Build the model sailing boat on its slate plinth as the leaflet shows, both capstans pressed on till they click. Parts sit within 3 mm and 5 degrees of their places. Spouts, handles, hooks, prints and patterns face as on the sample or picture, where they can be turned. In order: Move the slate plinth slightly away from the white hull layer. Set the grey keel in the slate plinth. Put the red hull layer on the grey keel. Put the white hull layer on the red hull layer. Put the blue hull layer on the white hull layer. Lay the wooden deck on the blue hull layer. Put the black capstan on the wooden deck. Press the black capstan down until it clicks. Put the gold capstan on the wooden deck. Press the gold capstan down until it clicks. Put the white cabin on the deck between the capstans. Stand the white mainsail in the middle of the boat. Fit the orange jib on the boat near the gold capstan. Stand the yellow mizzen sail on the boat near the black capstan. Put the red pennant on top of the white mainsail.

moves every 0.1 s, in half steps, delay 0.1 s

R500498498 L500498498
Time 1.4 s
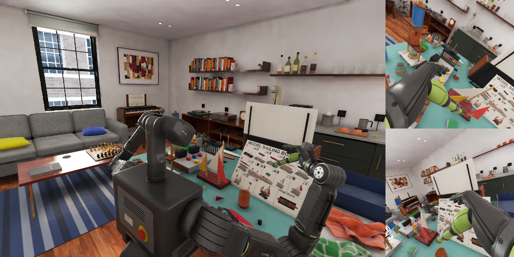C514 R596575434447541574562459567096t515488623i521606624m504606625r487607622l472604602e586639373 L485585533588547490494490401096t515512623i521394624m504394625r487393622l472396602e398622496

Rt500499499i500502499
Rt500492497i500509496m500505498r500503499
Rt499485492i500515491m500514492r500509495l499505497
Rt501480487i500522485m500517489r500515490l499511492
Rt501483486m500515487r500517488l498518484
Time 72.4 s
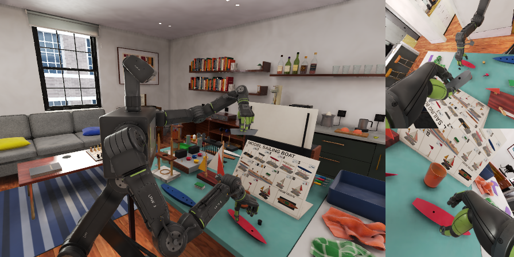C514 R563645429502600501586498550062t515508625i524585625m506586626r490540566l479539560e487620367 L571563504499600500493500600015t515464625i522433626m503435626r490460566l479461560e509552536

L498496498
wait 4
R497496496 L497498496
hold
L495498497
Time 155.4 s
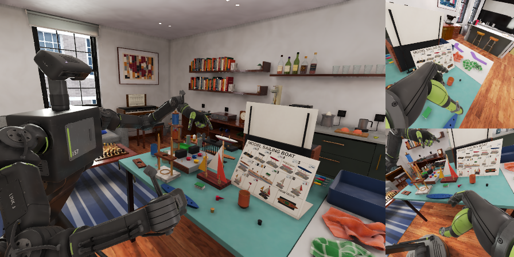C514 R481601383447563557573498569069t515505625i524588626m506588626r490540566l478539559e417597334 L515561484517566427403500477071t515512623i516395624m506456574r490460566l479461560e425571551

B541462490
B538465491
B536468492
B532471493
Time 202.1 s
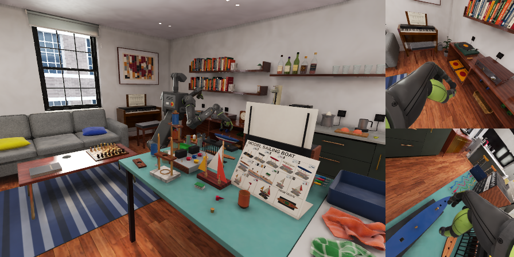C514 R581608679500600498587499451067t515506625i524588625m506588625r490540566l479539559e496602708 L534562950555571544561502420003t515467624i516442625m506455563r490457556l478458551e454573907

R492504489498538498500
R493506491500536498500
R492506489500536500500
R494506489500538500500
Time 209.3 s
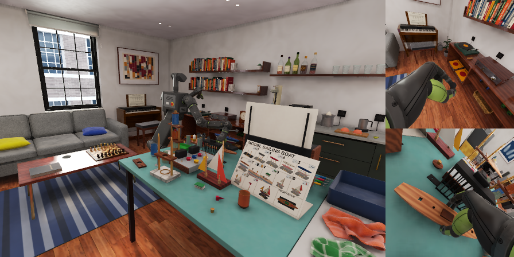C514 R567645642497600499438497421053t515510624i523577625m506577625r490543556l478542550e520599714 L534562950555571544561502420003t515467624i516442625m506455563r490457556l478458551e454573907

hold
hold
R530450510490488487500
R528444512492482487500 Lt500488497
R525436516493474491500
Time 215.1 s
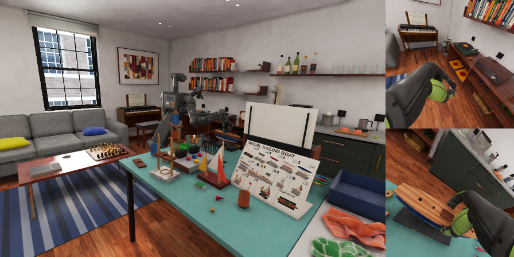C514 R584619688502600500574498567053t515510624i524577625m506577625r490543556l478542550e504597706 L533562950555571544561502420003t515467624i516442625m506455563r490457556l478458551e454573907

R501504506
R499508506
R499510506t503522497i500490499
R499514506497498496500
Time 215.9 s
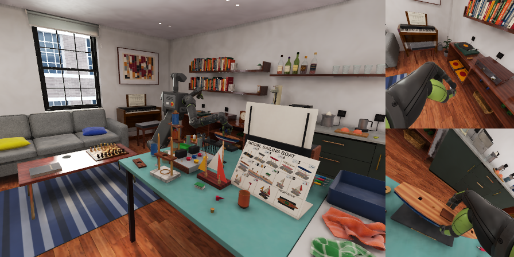C514 R584626687503600499574498567053t517510624i525578625m507577625r490543556l478542550e502599708 L534562950555571544561502420003t515467624i516442625m506455563r490457556l478458551e454573907

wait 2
Rt500522497
Rt500516498i499492499m499492498
Rt500506500i500497500m500497500
Rt500499500i500501500m500501500
Rt500497500i500503500m500503500
Rt500495500i500505500m500505500
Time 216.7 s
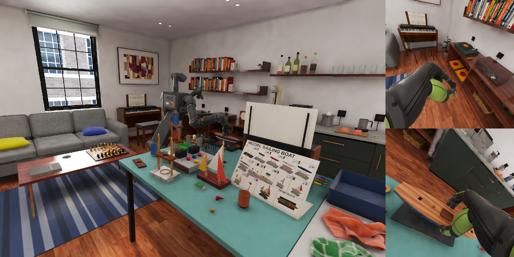C514 R584627687503600499575498567055t516509624i525578626m507578626r490543556l478542550e502600708 L534562950555571544561502420003t516466624i516441625m506455563r490457556l478458551e454573907

Rt499492500i499512500m500512500r500500503l500498504
Rt499496500i499509500m500510500r500499504l500499503
Rt499499500m500506500r500498507l501498506
Rt499502500r500499504l501499503
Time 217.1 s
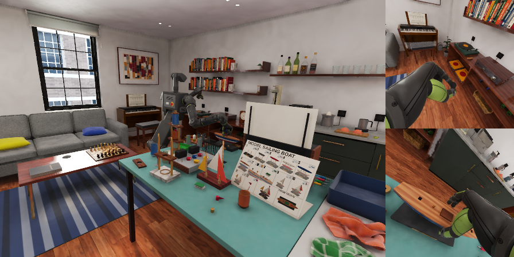C514 R584627687503600499575498567072t516502624i524589626m507589626r490542558l478540553e502600708 L534562950555571544561502420003t516466624i516441625m506455563r490457556l478458551e454573907

Rr499501504l500500502
R499492508r500500502l500500502
R499482506r500500502
R497466509
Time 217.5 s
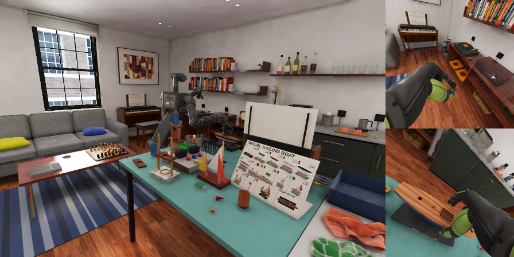C514 R584627687503600499575498567071t515504624i524590625m507590626r490542563l478540556e502600708 L534562950555571544561502420003t516466624i516441625m506455563r490457556l478458551e454573907

R499448522502500500500r500499501l500500502
R500438540504504501500r500499501
R502448566509508503500
R504464592513510504500r500500501l501500501
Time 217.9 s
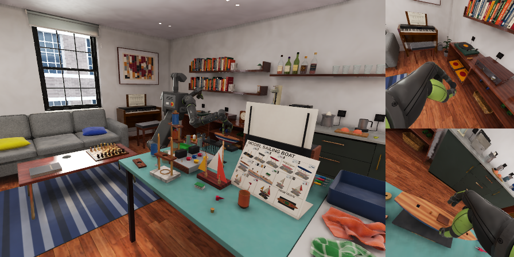C514 R584618691502600501576498565071t515504624i524590625m507590626r490541565l478539559e503598707 L533562950555571544561502420003t516466624i516441625m506455563r490457556l478458551e454573907

R506474604515512504500r500500501
R506476604517514503500
R506476602517514505500
R506476600515514506500
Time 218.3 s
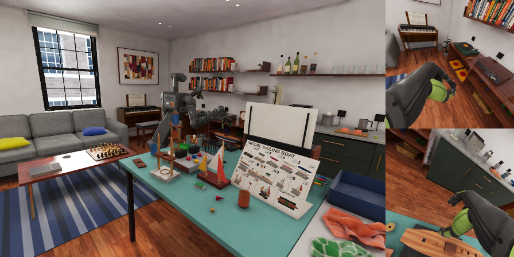C514 R586611712499599511582494557071t515504624i524590625m507590626r490540566l479539560e505603711 L533562950555571544561502421003t516466624i516441625m506455563r490457556l478458551e454573907

R504476603517514505500
R504476603517514505500
R504476603517512505500
R504476603515512506500
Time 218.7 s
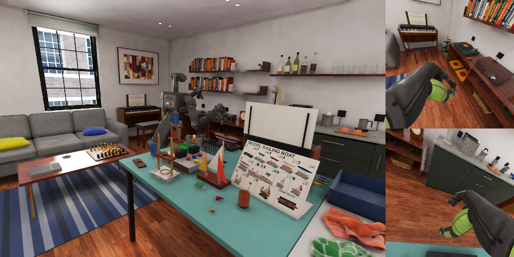C514 R588606735497597522588492548071t515504624i524590625m507590626r490540566l479539560e508607716 L534562950555571544561502420003t516466624i516441625m506455563r490457556l478458551e454573907

R504476603515514506500
R504476603517514503500
R504476603517514503500 Lt500487496i502513495
R502480603515514506500
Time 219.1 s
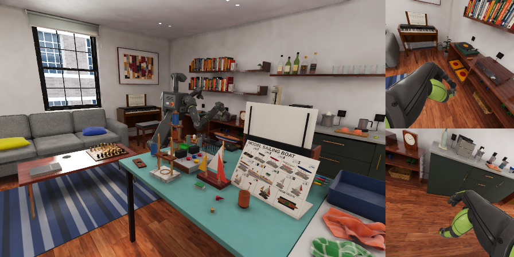C514 R590601757496594534592490538071t515504624i524590625m507590626r490540566l479539560e514609720 L534562950555571544561502420003t516466624i516441625m506455563r490457556l478458551e454573907

R498484604515514506500
R492490604517514505500
R488496605517514505500
R484502606515514506500
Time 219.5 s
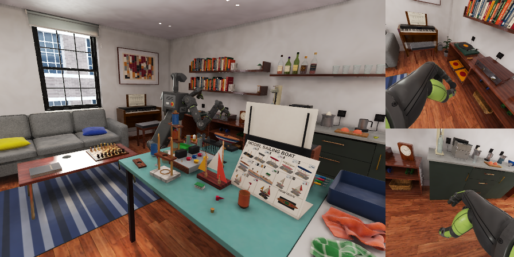C514 R590598780497589545596490527071t515504624i524590625m507590626r490540566l479539560e521609726 L534562950555571544561502420003t515466624i516442625m506455563r490457556l478458551e454573907

R480504606515514506500
R478506607515514506500
R478508609515514506500
R480510608515514506500
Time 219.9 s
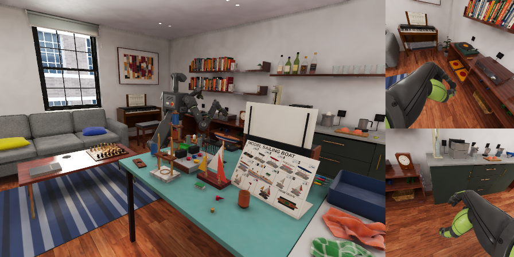C514 R587598803499583555599492515071t515504624i524590625m507590626r490540566l479539560e526612734 L534562950555571544561502420003t515466624i516442625m506455563r490457556l478458551e454573907

R478510609515514506500
R476510609515514506500
R478510607515512504500
R478512607515512504500
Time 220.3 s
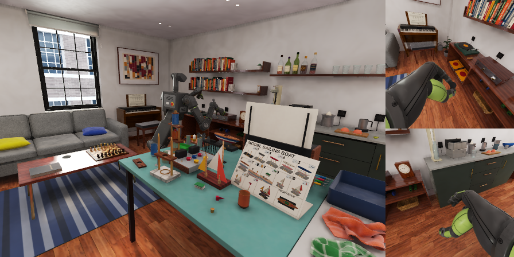C514 R584599826502576565600495503071t515504624i524590625m507590626r490540566l479539560e530617750 L534562950555571544561502420003t515466624i516442625m506455563r490457556l478458551e454573907

R478512607515514506500
R478510607515514506500
R481510598513512504500
R481510588511512504500
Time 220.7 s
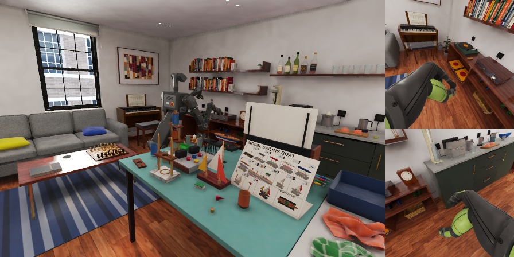C514 R581600849506568573600499493071t515504624i524590625m507590626r490540566l479539560e527622771 L534562950555571544561502420003t515466624i516442625m506455563r490457556l478458551e454573907

R485508561509510503500
R490504538506506501500
R495502517
hold
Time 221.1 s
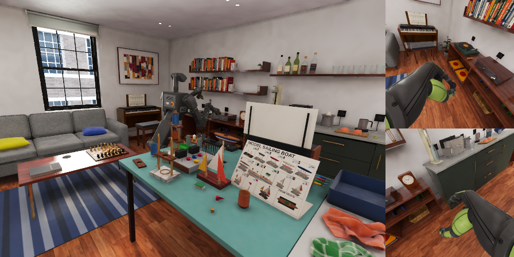C514 R579601864510563577599502486071t515504624i524590625m507590626r490540566l479539560e522624784 L533562950555571544561502420003t515466624i516442625m506455563r490457556l478458551e454573907

Lt502487496
hold
hold
B500500496
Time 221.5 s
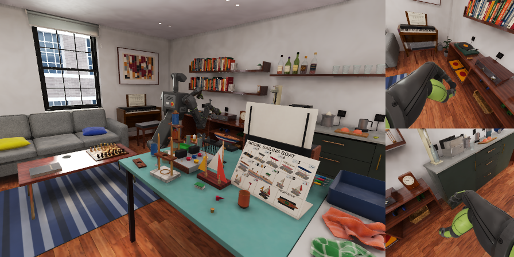C514 R579601864510563577599502486071t515504624i524590625m507590626r490540566l479539560e522624784 L534562950555571544561502420003t515466624i516442625m506455563r490457556l478458551e454573907

B499499488
B498498479
B497497472
B497497464
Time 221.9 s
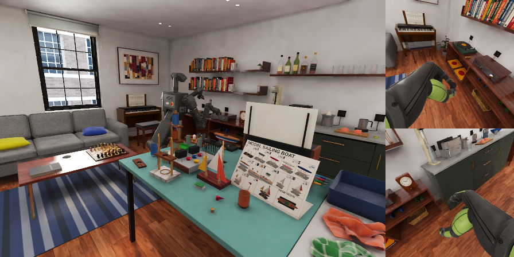C514 R580601859513563577598502483071t515504624i524590625m507590626r490540566l479539560e521624781 L538562947557571542558502418003t515466624i516442625m506455563r490457556l478458551e457573906

B496496457
B495496450
B495495443
B494495437
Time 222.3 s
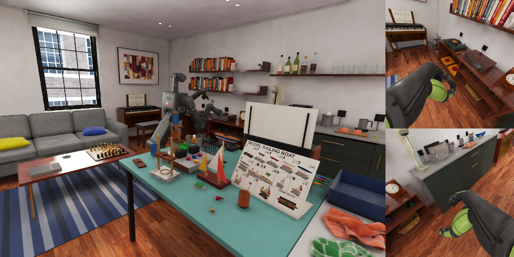C514 R587601838522563575595502470071t515504624i524590625m507590626r490540566l479539560e518624768 L556562930562571534547502412003t515466624i516442625m506455563r490457556l478458551e470573900

B494494432
B493494427
B493494423
B493494422
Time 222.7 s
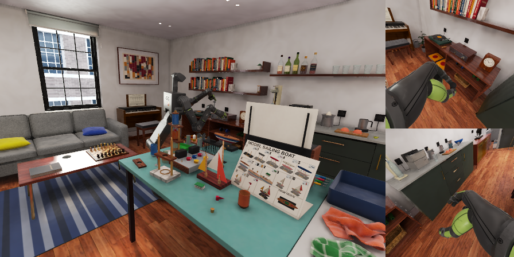C514 R591601804537563569587502451071t515504624i524590625m507590626r490540566l479539560e509624749 L580562900567571521528502404003t515466624i516442625m506455563r490457556l478458551e490573888

B493493420
B492493418
B492494417
R493502495 B491496415
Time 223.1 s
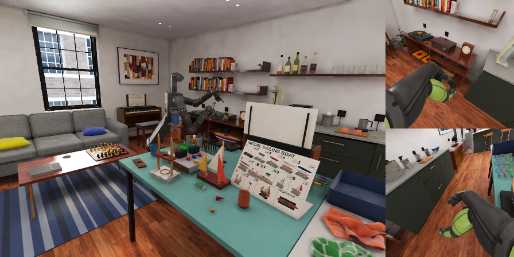C514 R588601765552563558573502432071t515504624i524590625m507590626r490540566l479539560e495624729 L600563861570571504505501400003t515466624i516442625m506455563r490457556l478458551e509573869

B491496416
B492494420
B493493424
L500504500 B494493429
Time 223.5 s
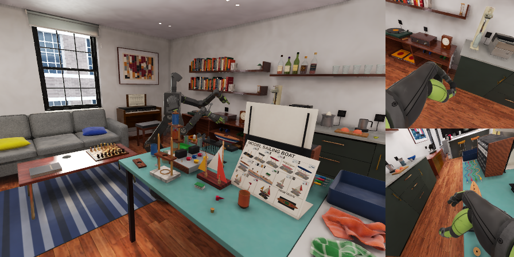C514 R573601725565563543554502416071t515504624i524590625m507590626r490540566l479539560e472625713 L608562815569571487480502402003t515466624i516442625m506455563r490457556l478458551e524573846

B495493434
B496494439
B496495445
B495497452
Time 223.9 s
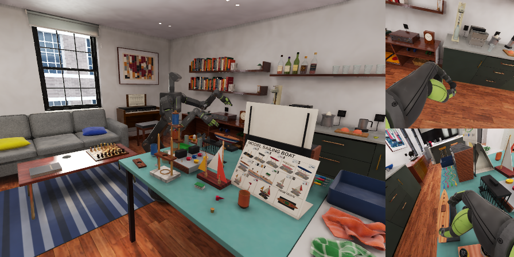C514 R555601695572563529536502407071t515504624i524590625m507590626r490540566l479539560e454624704 L609563776565571473460502408003t515466624i516442625m506455563r490457556l478458551e531573823

B495497461
L477488497 B495497467
B497498473
B499498480
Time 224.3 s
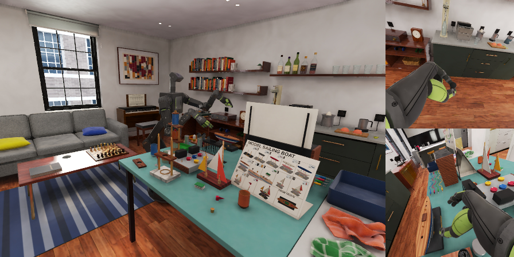C514 R541601680575563519524502403071t515504624i524590625m507590626r490540566l479539560e439625700 L605563753561571465449501414003t515466624i516442625m506455563r490457556l478458551e533573808

B500498489
hold
hold
L495498507
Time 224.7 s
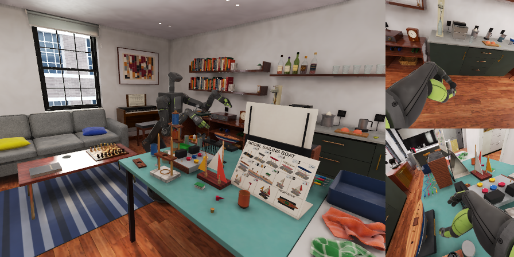C514 R536601674576563517520502402071t515504624i524590625m507590626r490540566l479539560e435625699 L601563745560571463445502416003t515466624i516442625m506455563r490457556l478458551e533572804

hold
hold
hold
L494496501
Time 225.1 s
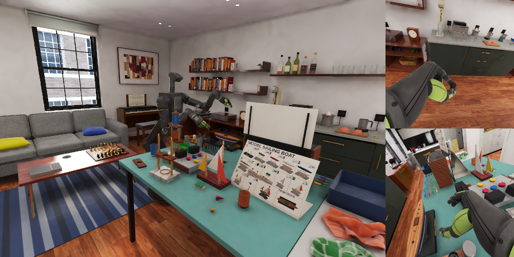C514 R536601675576563517520502402071t515504624i524590625m507590626r490540566l479539560e435625699 L602563746560571463446501416003t515466624i516442625m506455563r490457556l478458551e533572804

hold
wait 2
R496500503 L489506496500504500500
L486518486500508500500
R496500503 L479534471502516502500
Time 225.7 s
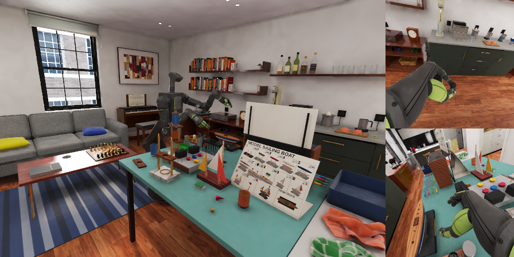C514 R536601675576563516520502402071t515504624i524590625m507590626r490540566l479539560e435625699 L601563745559571462445501417003t515466624i516442625m506455563r490457556l478458551e533573804

L473548456503522504500
L467560444503528504500
L464566439503530504500
L464568437503532504500
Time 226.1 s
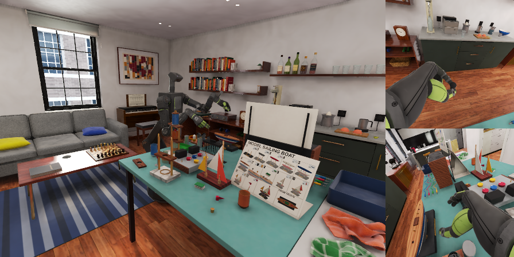C514 R536601675576563516520502402071t515504624i524590625m507590626r490540566l479539560e435625699 L596573736551573455433502426003t515466624i516442625m506455563r490457556l478458551e530579802

L462570437503532504500e484516476
L462568439503532504500
L464566439503532504500
L464568437503530506500
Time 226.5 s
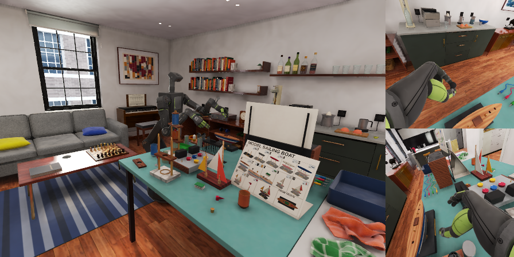C514 R536601675576563516520502402071t515504624i524590625m507590626r490540566l479539560e435625699 L588588721537576446417501444003t515466624i516442625m506455563r490457556l478458551e527587801

L464570437505530505500e485500466
L464568437505532503500e496484472
L462566439503532504500e504470475
L468562452501526504500e504466475
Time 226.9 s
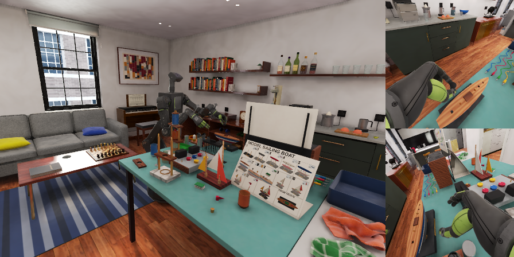C514 R536601675576563517520502402071t515504624i524590625m507590626r490540566l479539560e435625699 L580604706521579442406499465003t515466624i516442625m506455563r490457556l478458551e524590798

L477560467500520502500e500472474
L485546484e498478474
L491530497e496484474
L492512503
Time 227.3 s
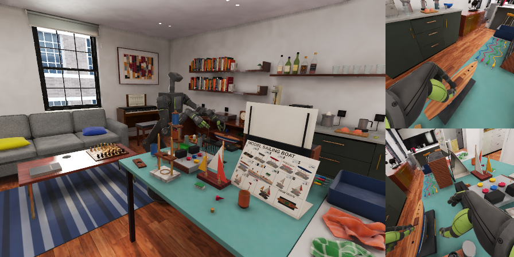C514 R536601675576563516520502402071t515504624i524590625m507590626r490540566l479539560e435625700 L575617697511579440402498479003t515466624i516442625m506455563r490457556l478458551e525586798

hold
hold
hold
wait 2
L488496500
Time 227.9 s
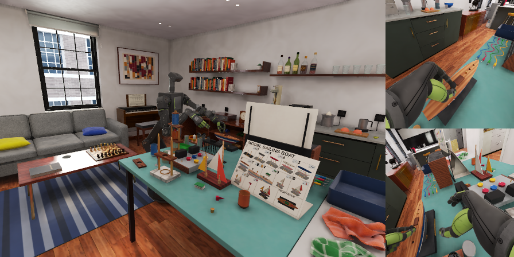C514 R536601675576563517520502402071t515504624i524590625m507590626r490540566l479539560e435625699 L576619697511580440402498478003t515466624i516442625m506455563r490457556l478458551e525586798

hold
L490498502
L490496502
L490496502
hold
L492498503
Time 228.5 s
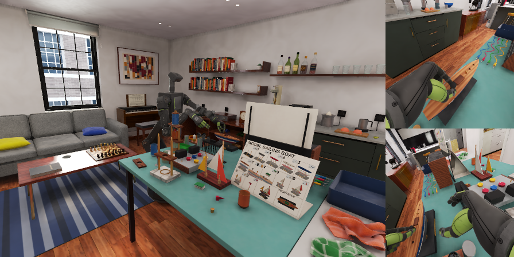C514 R536601675576563517520502402071t515504624i524590625m507590626r490540566l479539560e435625699 L576619697511579440402498478003t515466624i516442625m506455563r490457556l478458551e525587798

L493502507499502496500
L493506507
L493508505
L492512503498502498500
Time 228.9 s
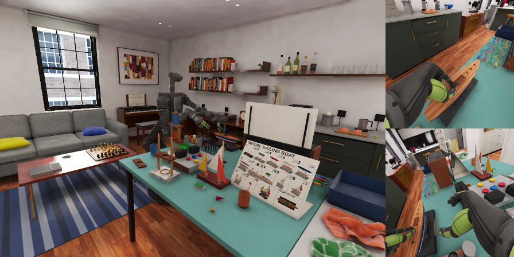C514 R536601675576563517520502402071t515504624i524590625m507590626r490540566l479539560e435625699 L576621698513579440402500479003t515466624i516442625m506455563r490457556l478458551e525587799

L490514502
L488508500
hold
hold
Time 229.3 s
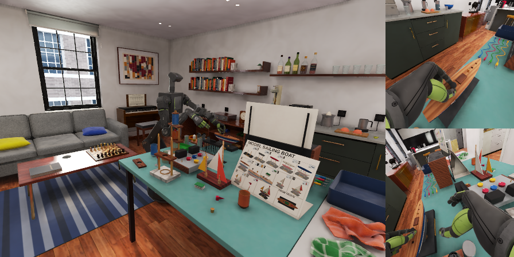C514 R536601675576563517520502402071t515504624i524590625m507590626r490540566l479539560e435625699 L577623699513579440402500478003t515466624i516442625m506455563r490457556l478458551e525589800

Lt501490497i502509497
Lt500497499i500503499
Lt500501500i500499500
L490496500t500503500i499497500
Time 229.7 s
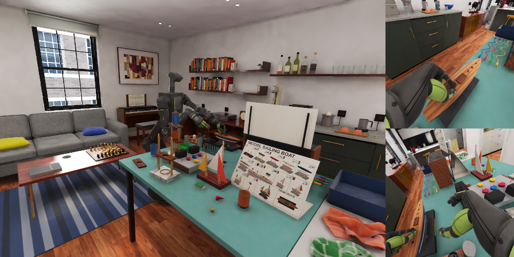C514 R536601675576563517520502402071t515504624i524590625m507590626r490540566l479539560e435625699 L577624699513579440402500478004t515466624i516440625m506455563r490457556l478458551e525589800

Lt500505500i500496500
hold
Li500497500m500500501r500500501l500500501
Lm500502504r500502504l501502503
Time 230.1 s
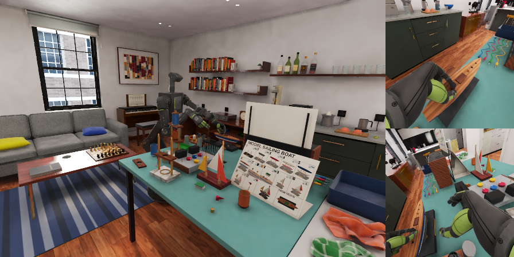C514 R536601675576563517520502402071t515504624i524590625m507590626r490540566l479539560e435625699 L577624698513579440402500479010t515471624i516436625m506455563r490457556l478458551e525589800

L490494502m500503506r500501503l501503504
L490488502m500501505r500502506l500501503
L490480502m500500503r500501505l500501502
L492474499m500500502r500500504l500500502
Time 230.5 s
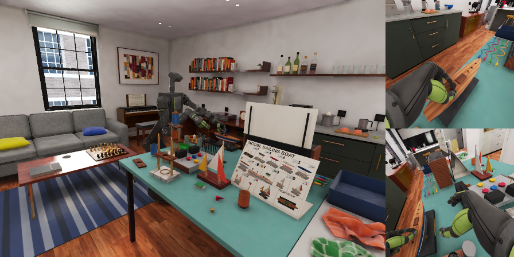C514 R536601675576563517520502402071t515504624i524590625m507590626r490540566l479539560e435625699 L576622698513579440402500479011t515472624i515435625m506457568r490459561l478460555e525589800

L490474500m500500502r500500502
L484478500m500500502r500500502l500500502
L480486499500500500500m500500502
L477494497m500500502r500500502l501500502
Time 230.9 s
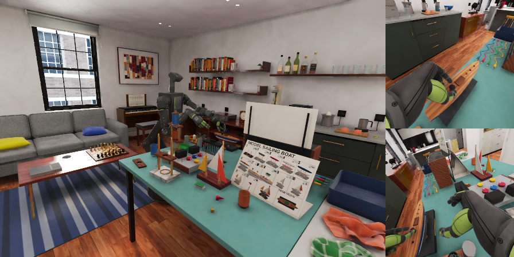C514 R536601675576563517520502402071t515504624i524590625m507590626r490540566l479539560e435625699 L576618698513579440402500479011t515472624i515435625m506457570r490460565l478461557e526587800

L475500496m500500502
L479508497m500500502l501500502
L488512500m500500502l500500501
L494514501m500499502
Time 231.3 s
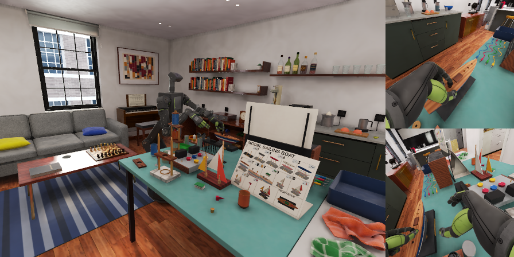C514 R536601675576563517520502402071t515504624i524590625m507590626r490540566l479539560e435625699 L572619697513579440402500479010t515472624i515435625m506457573r490459566l479461559e525588799

L496514501i500499500
L494520499i499498500e491486469
L491522497e493482471
L489522496i498495501
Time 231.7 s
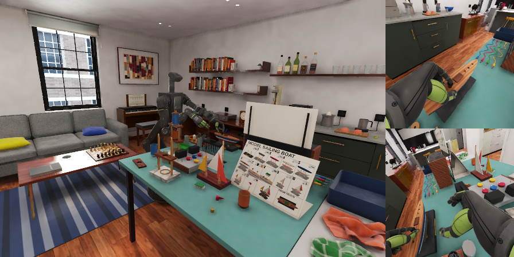C514 R535601675576563516520501402071t515504624i524590625m507590626r490540566l479539560e435625699 L573620697515578440403501478009t515472624i516438624m506456574r490459566l479461559e524588798

Li498494502
L488520498i497493502
hold
Li497492502
L488512502i497491502
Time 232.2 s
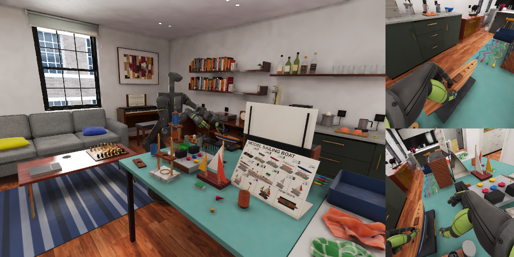C514 R536601675576563516520502402071t515504624i524590625m507590626r490540566l479539560e435625700 L573620697515578439403502478009t515472624i516438624m506456574r490459566l479461559e525587798

L488502504i497491503
L491494505i497491502
L493490507
L497490509
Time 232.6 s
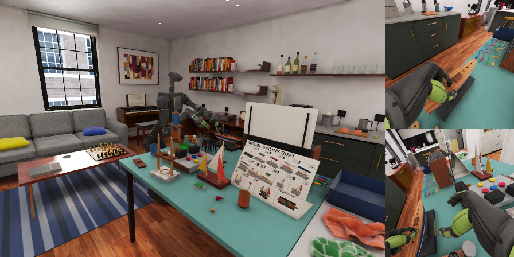C514 R536601675576563517520502402071t515504624i524590625m507590626r490540566l479539560e435625699 L572619696514579440402501479012t515472624i514432626m506456574r490459566l479461559e525587799

Li500503499
Li501506499
hold
hold
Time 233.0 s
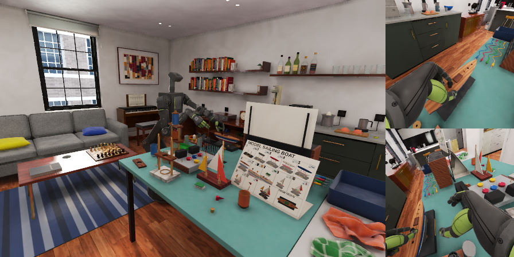C514 R536601675576563517520502402071t515504624i524590625m507590626r490540566l479539560e435625700 L572617697513579440402500479013t515472624i514431626m507456574r490459566l479461559e526586799

hold
hold
L497502505
hold
hold
